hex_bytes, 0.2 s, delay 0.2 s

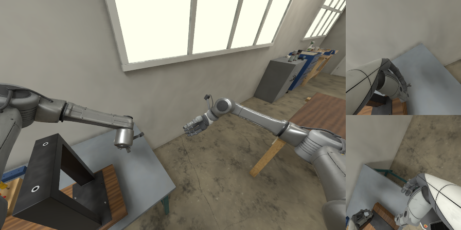R 75 454 462, -90 36 -23, 23 87 44, 62, tips 12 12 134, 25 90 135, 6 90 135, -11 91 131. L -284 604 433, 0 100 1, 71 0 -70, 0, tips 19 -44 122, 21 -57 124, 7 -48 67, -12 -47 60. Base. Head -2 37. Camera 1488, 0 61 79, 100 0 0

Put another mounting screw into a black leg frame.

8017FE8038008008006728008008008008008008008008008008008009268AF80F8047F285EFEA800800800800800800800800800800800800821854871800800
